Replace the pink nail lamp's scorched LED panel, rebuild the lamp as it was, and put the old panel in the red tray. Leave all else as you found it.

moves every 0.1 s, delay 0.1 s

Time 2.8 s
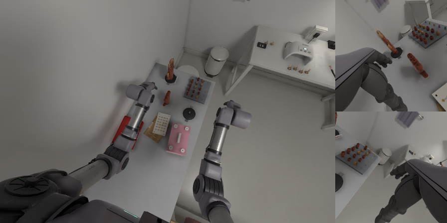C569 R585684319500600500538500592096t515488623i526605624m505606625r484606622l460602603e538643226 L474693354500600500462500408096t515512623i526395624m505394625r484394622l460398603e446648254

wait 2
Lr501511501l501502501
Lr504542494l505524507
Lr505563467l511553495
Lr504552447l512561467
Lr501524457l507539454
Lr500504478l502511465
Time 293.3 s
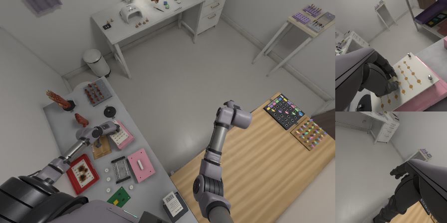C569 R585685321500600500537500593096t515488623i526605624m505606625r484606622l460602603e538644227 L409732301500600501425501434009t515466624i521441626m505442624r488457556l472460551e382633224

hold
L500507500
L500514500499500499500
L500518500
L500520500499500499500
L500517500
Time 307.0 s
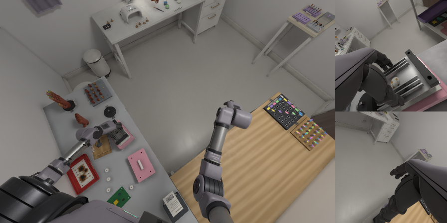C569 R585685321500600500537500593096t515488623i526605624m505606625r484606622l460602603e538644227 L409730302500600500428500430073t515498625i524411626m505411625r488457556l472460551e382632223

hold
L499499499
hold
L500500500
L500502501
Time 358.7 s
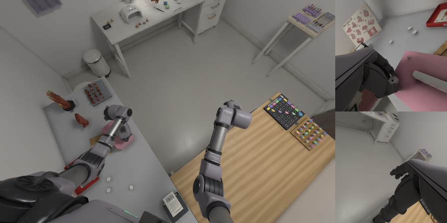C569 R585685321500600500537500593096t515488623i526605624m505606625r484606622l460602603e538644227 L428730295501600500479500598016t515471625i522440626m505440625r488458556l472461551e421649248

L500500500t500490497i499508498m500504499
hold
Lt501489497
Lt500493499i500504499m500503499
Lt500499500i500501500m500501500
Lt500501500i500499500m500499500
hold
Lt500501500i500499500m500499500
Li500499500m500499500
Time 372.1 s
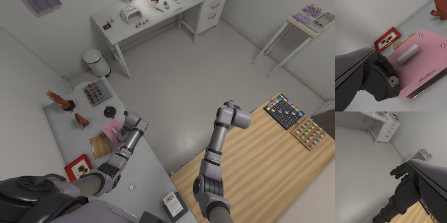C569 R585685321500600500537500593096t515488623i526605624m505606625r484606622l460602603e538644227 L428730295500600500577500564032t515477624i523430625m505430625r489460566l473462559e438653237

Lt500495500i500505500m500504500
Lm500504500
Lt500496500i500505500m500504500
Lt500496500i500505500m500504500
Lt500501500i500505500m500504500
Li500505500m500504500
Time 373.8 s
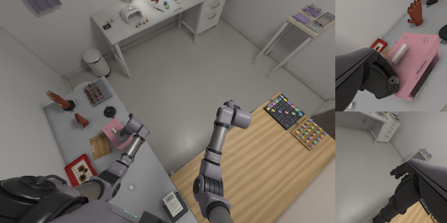C569 R585685321500600500537500593096t515488623i526605624m505606625r484606622l460602603e538644227 L428730295501600500596499526016t516471624i522440625m505440625r489460561l473462555e439653227

L501500500501552501500t500487497l500499498
L500500500500553500500t500487496r500499498l500499498
L500500500500553500500i499508497m500506497r500499498l500499498
L500500500501553499500
L500500499501553499500
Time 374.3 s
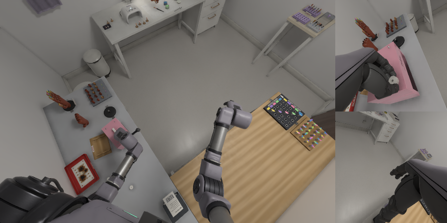C569 R585685321500600500537500593096t515488623i526605624m505606625r484606622l460602603e538644227 L428730296499600499577500436016t515471624i522440625m505440625r488459557l473461552e430650207

L500500499501552499500r500499499l500499499
L500500499500550499500
L500499499500545499500
L499500499500542499500
L499500499500540500500
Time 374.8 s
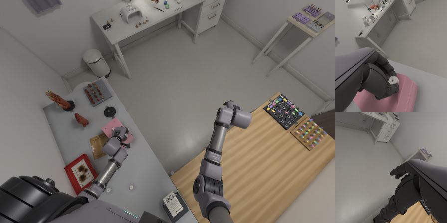C569 R585685321500600500537500593096t515488623i526605624m505606625r484606622l460602603e538644227 L429730295499600499495499400016t515471624i522440625m505440625r488457556l472460551e412644201

L499500499500540500500
L499500499500541499500
L499500499499545499500
L500500499499549500500
L499499499499552499500
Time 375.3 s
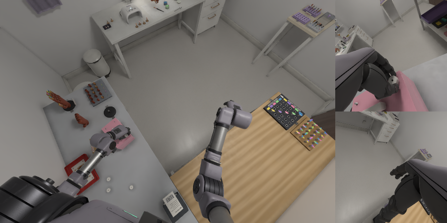C569 R585685321500600500537500593096t515488623i526605624m505606625r484606622l460602603e538644227 L429731295499600501427500431016t515470624i522440625m505440625r488457556l472460551e396640212

L499499499499552499500
L499499499499554499500
L499500500498553500500
L499500500498553500500
L499499500499553500500
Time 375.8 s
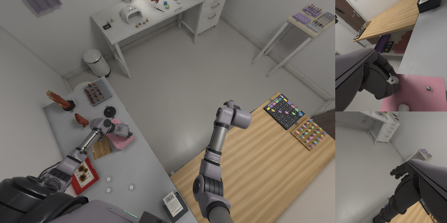C569 R584685321500600500537500593096t515488623i526605624m505606625r484606622l460602603e538644227 L429731295499600501402499521016t515470624i522440625m505440625r488457556l472460551e396642234

L499500500499554500500
L499500500499553501500
L499499500499546501500
L500499500499537501500
L500499500499522501500
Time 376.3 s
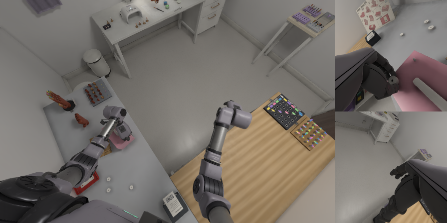C569 R585685321500600500537500593096t515488623i526605624m505606625r484606622l460602603e538644227 L428731295501600501459499591016t515470624i522440625m505440625r488457556l472460551e416648247

hold
hold
Lt500492498i500505499m500503499
Lt500497500i500502500m500501500
Lt500501500i500499500m500499500
L500500500
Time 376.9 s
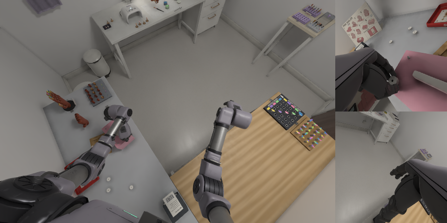C569 R585685321500600500537500593096t515488623i526605624m505606625r484606622l460602603e538644227 L428730295500600500477500597019t515472624i522439625m505439625r488457556l472460551e421649248

hold
L500500500500498500500t500501500i500499500m500499500
L500500500500486500500t500502500i500497500m500497500
L500500500500473500500t500506500i501491500m500491500r500501502l500501502
L499500500500460500500m500492500r500501505l501502505
L500500500500451500500t500503500m500495500r500501505l501503506
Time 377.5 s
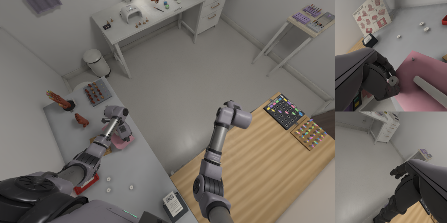C569 R585685321500600500537500593096t515488623i526605624m505606625r484606622l460602603e538644227 L428731295500600501452499588028t515476624i522433625m505433625r488458557l472460552e416649247

L500499500500448499500t500499500i500499500r500501505l500502505
L501499500500447499500r500501505l500500504
L501500500500448499500r500501505
L501500500500446499500
L500500500501447499500l500500501
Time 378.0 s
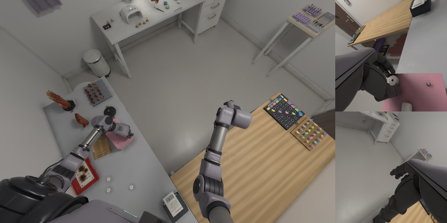C569 R585685321500600500537500593096t515488623i526605624m505606625r484606622l460602603e538644227 L429731295499600499401499511032t515477624i523430625m505430625r489460565l473462559e396642234

L500500500501447499500
L501500500501447499500
L501499500501449500500
L501499500501453500500
L501500501502456500500
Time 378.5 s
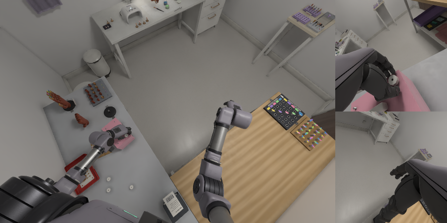C569 R585685321500600500537500593096t515488623i526605624m505606625r484606622l460602603e539643227 L428730295500600499433499426031t515476624i523430625m505430625r489460566l473462560e395640213

L500500501501459501500
L501500500501460501500
L501500500501460501500
L501500500501457501500
L500500501501453501500
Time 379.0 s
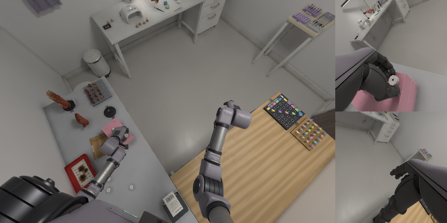C569 R585685321500600500537500593096t515488623i526605624m505606625r484606622l460602603e538644227 L428730295500600499503499400031t515476624i523430625m505430625r489460566l473462560e412644201

L500500501501450500500
L500500501500448500500
L500500500500447501500
L500500500500447501500
L500500500499447501500
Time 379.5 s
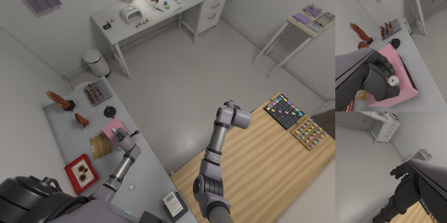C569 R585685321500600500537500593096t515488623i526605624m505606625r484606622l460602603e538644227 L428731295501600500582499443031t515476624i523430625m505430625r489460566l473462560e429650206

L500499500499447501500
L500499500499447501500
L500500499499447501500
L500499500499451501500
L500499500498460500500
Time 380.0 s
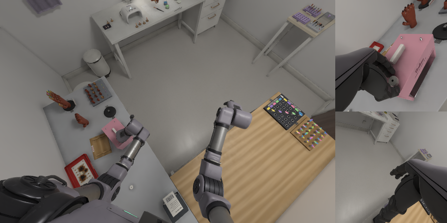C569 R585685321500600500537500593096t515488623i526605624m505606625r484606622l460602603e538644227 L428731295501600501594499535031t515476624i523430625m505430625r489460566l473462560e439653226

L500499500498474500500
L500499500499488500500
hold
hold
Lt500501500
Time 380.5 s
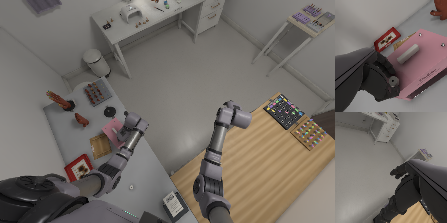C569 R584685321500600500537500593096t515488623i526605624m505606625r484606622l460602603e538644227 L428730295500600500577500563031t515476624i523430625m505430625r489460566l473462560e438653236

Lt500497500i500504500m500503500
Lt500496500i500505500m500504500
Li500505500m500504500
Lt500496500i500505500m500504500
Lt500501500i500505500m500504500
Li500505500m500504500
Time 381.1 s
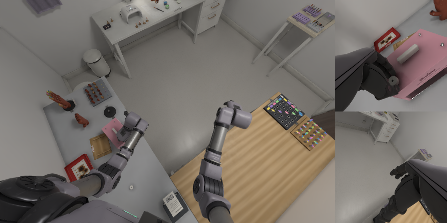C569 R585685321500600500537500593096t515488623i526605624m505606625r484606622l460602603e538644227 L428730295500600500578500563023t515473624i522436625m505435625r489460566l473462560e438653236

Li500505500m500504500
Li500501500m500504500
Lm500504500
Lm500505500
Lt500496499i500504499m500501499
Lt501491498i499506498m500503498r500500498l500500498
Lt501487497i499508498m500505497r500500497
Lt501490498i499506498m500505498l500500497
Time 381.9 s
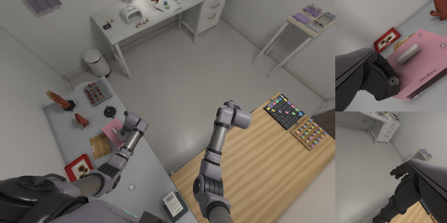C569 R585685321500600500537500593096t515488623i526605624m505606625r484606622l460602603e538644227 L428730295500600500578500563018t515473624i522440625m505441625r489460565l473462559e438653236

L500500500500509500500t500492498m500504498r500500497
L500500500500522500500r500500497l500500498
L500500500500535500500l500500498
L501500501500546500500t500491498r500500497l500500498
L501500500501552500500t501489498i499507498m500505498l500500498
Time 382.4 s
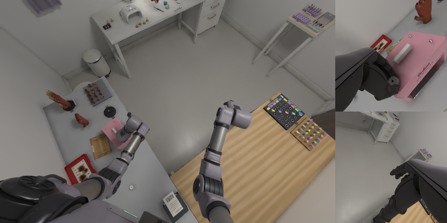C569 R585685321500600500537500593096t515488623i526605624m505606625r484606622l460602603e538644227 L428730295501600500592500538017t515473624i522441625m505441625r489460561l473462556e439653230

L501500500501552500500t501488497i499508498r500499497l500499498
L501500500501553500500t501487497i499508497m500506498l500499498
L501500500501553500500i499509497r500499498l500499498
L501500499501553500500r500499499l500499498
L501500499501553500500
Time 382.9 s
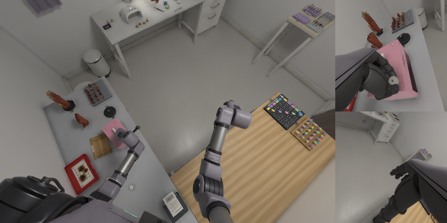C569 R585685321500600500537500593096t515488623i526605624m505606625r484606622l460602603e538644227 L428730296500600499584500446016t515472624i522441625m505441625r488459557l473461552e432650209

L500500499500554499500
L500500499500553499500
L500500499501550499500
L500500499501543499500
L499500499500540499500
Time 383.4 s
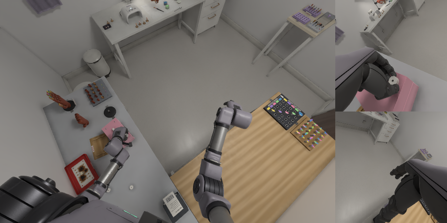C569 R585685321500600500537500593096t515488623i526605624m505606625r484606622l460602603e538644227 L429731296499600499505499400016t515472624i522440626m505441625r488458556l472461551e414645201

L499500499500540500500
L499500498500540500500
L499501498499542500500
L499500499499546500500
L499500498499549499500
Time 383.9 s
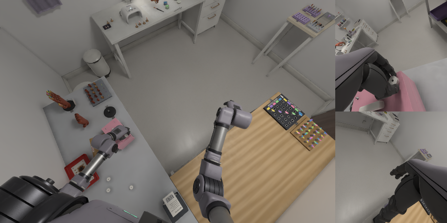C569 R585685321500600500537500593096t515488623i526605624m505606625r484606622l460602603e538644227 L429731295499600501435500424016t516472624i522440626m505441625r488458556l472461551e398641210

L499500498498551499500
L499500499498552499500t499488497m500505498r500499499l500499500
L499500499499553500500
L498500499499552500500
L498500500499554500500
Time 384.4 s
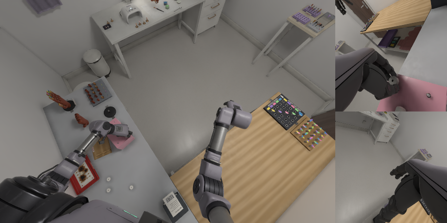C569 R584685321500600500537500593096t515488623i526605624m505606625r484606622l460602603e538644227 L429731295499600501400499506016t515472624i522440626m505441625r488457556l472460551e394641231

L498500500499553500500
L498500500499553501500
L499500500499550501500
L499500500498544501500
L499500501499533501500
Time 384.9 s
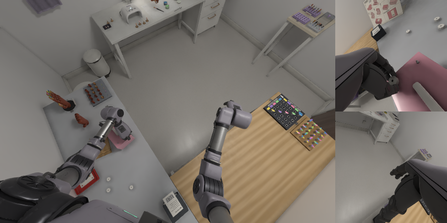C569 R585685321500600500537500593096t515488623i526605624m505606625r484606622l460602603e538644227 L428731295501600502448499586016t514472624i522440626m505441625r488457556l472460551e413648245

L500500500499517501500
hold
L499500500500501501500
hold
hold
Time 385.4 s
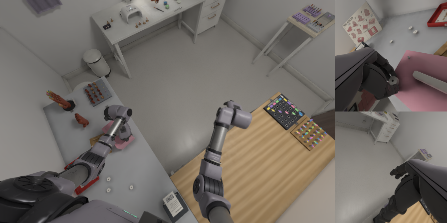C569 R585685321500600500537500593096t515488623i526605624m505606625r484606622l460602603e538644227 L428731295500600500477500597016t515472624i522440626m505441625r488457556l472460551e421649248

Lt501492498i500506498m500503499
Lt500498500i500501500m500501500
Lt500501500i500499500m500499500
hold
Lt500501500i500499500m500499500
Li500499500m500499500
Lt500504500i500496500m500496500
Lt500507500i501491500m500489500r500502504l500501503
L500493500t500506500m500489500r500501505l500501504
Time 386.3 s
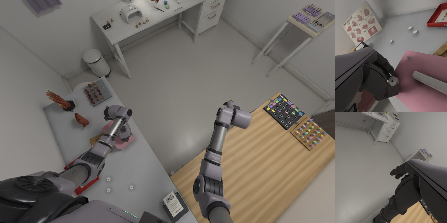C569 R585685321500600500537500593096t515488623i526605624m505606625r484606622l460602603e538644227 L428731295500600500477500597024t515476624i522437626m505437625r488457556l472460551e421649248

L500485499t500502500m500493500r500501505l500501504
L497482491500497500500t500499500m500498500r500501506l500501504
L494484480500492500500t500497500m500501500r500501505l500501504
L489491466499487500500r500501504l500501503
L485497454499483500500l500501502
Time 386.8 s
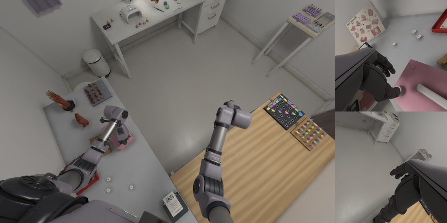C569 R585685321500600500537500593096t515488623i526605624m505606625r484606622l460602603e538644227 L426723289500600501469499595034t515478624i523429626m505429625r489459564l473462558e414649241

L482500446500480499500
L481502443500479499500r500500501
L482508444500479499500
L483516445500479499500
L483522446500479499500
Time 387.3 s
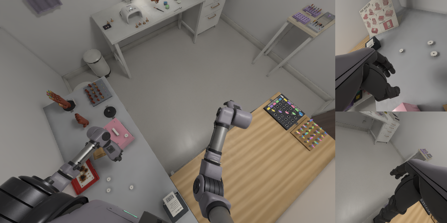C569 R585685321500600500537500593096t515488623i526605624m505606625r484606622l460602603e539644227 L417725260499600501437499578033t515477624i523429626m505429625r489460566l473462559e389637218

L483525449500480500500
L482526448500481500500
L483525449500482499500
L484525449500481500500
L484525448500480500500
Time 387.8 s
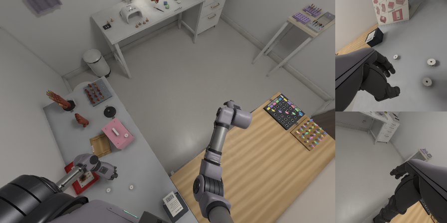C569 R585685321500600500537500593096t515488623i526605624m505606625r484606622l460602603e538644227 L408739232500600500414500550033t515477624i523429626m505429625r489460566l473462559e382626202

L484524449500481500500
L485522454500483500500
L488518463500487500500
L492512476500491500500
L495507487500495500500
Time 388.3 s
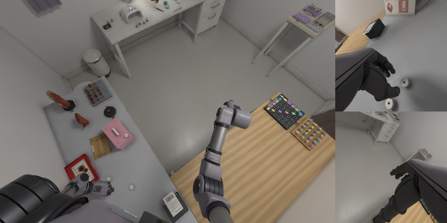C569 R585685321500600500537500593096t515488623i526605624m505606625r484606622l460602603e538643227 L401750209500600500402500522033t515477624i523429626m505429625r489460566l473462559e385625194

hold
hold
hold
hold
L500508500
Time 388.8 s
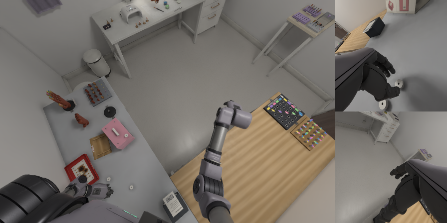C569 R585685321500600500537500593096t515488623i526605624m505606625r484606622l460602603e538644227 L400751207500600500402500519033t515477624i523429626m505429625r489460566l473462559e386626194

L500516500
L501519500
L500516500
L500510500
hold
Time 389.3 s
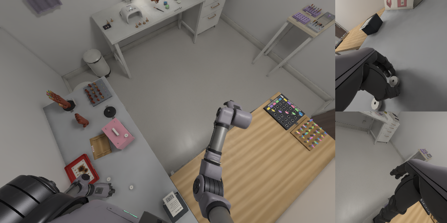C569 R585685321500600500537500593096t515488623i526605624m505606625r484606622l460602603e538644227 L400759207500600500402500519033t515477624i523429626m505429625r489460566l473462559e391632199

hold
hold
Lt500497500i499506499m500504500
Lt500495500i499507499m500505500
Li499507500m500505500
Lt500496500i500505500m500505500
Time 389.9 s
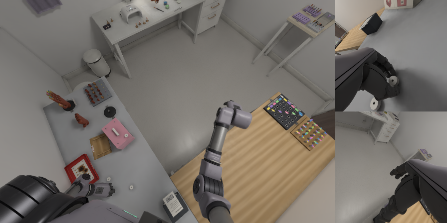C569 R585685321500600500537500593096t515488623i526605624m505606625r484606622l460602603e538644227 L400759207500600500402500519027t515475624i522434625m505432625r489460566l473462559e391633199

Lt500496500i500505500m500505500
Lt500496500i499506500m500505500
Lt500501500i500501500m500506500
Lm500506500
Lt501496499i500504499m500501499
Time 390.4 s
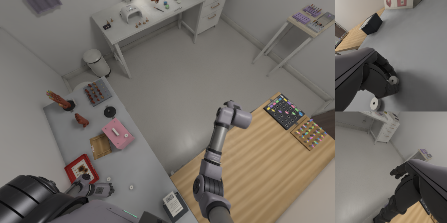C569 R585685321500600500537500593096t515488623i526605624m505606625r484606622l460602603e538644227 L400759207500600500402500519018t514472625i522439626m505440626r489460566l473462559e391633199

Lt501489498i499506499m500501499r500500499l500500499
Lr500500497l500500497
Lt501489497i500506498m500502498
Li499507497m500503498r500500497
Lr500500497l500500498
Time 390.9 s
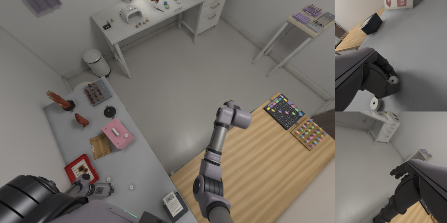C569 R585685321500600500537500593096t515488623i526605624m505606625r484606622l460602603e538644227 L400759207500600500402500519017t514471625i522439626m505440626r489460564l473462557e391633199

Lt501490498l500500498
Lr500500497l500500498
L500496502t501489498r500500497l500499498
L502488507m500504499l500499498
L505481518i499508498r500499497l500499498
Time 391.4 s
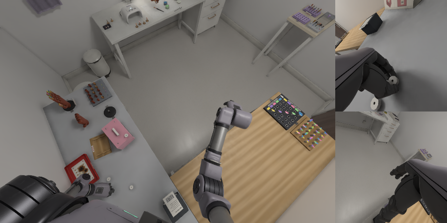C569 R585685321500600500537500593096t515488623i526605624m505606625r484606622l460602603e538644227 L401759207500600500402500519017t514471625i522440626m505440625r489460560l473462554e391633199

L509477533l500499498
L513474547t502488497
L515473554m500504498r500499499l500499499
L515472555t502487496i499509497l500499499
L515471557r500498499
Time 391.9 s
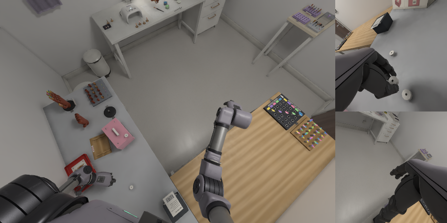C569 R585685321500600500537500593096t515488623i526605624m505606625r484606622l460602603e538644227 L406746226500600500402500519016t514471625i522440626m505440625r488458556l472461551e383626198

L513471555500499500500
L512469555500497500500
L510471549501486500500
L508476541501469500500
L506480533500457499500
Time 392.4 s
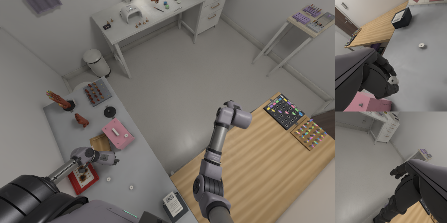C569 R585685321500600500537500593096t515488623i526605624m505606625r484606622l460602603e538644227 L412730255499600500401499511016t514471624i522440626m505441625r488457555l472460551e375622209

L504485526500456499500
L502488523501457500500
L502494520501458500500
L501499518501460500500
L500501517501461500500
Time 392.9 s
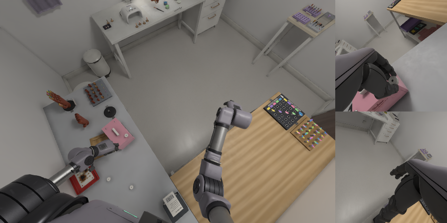C569 R584685321500600500537500593096t515488623i526605624m505606625r484606622l460602603e538644227 L414722270500600499421499439016t514471624i522440626m505441625r488457555l472460551e374618202

L500501517501462500500
L501501516501463501500
L501502516501463501500
L501502517501461501500
L501502518500458501500
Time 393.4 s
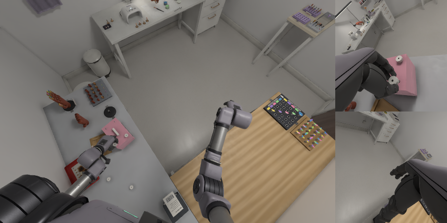C569 R585685321500600500537500593096t515488623i526605624m505606625r484606622l460602603e538644227 L415722280500600499479499402016t514471624i522440626m505441625r488457555l472460551e391629192

L501502520500454501500
L499502520500451501500
L497501517500450501500
L496501515500448501500
L496502514499449501500
